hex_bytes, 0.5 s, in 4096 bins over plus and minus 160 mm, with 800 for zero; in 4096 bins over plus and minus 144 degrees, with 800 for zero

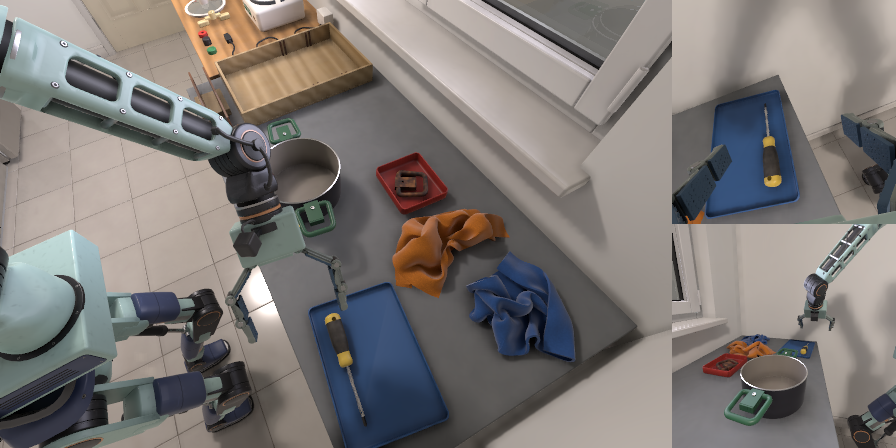R -98 520 136, 23 70 -67, -95 -1 -32, 137. Base. Camera 680, -6 85 52, 100 7 0

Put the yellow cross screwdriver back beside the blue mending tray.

done
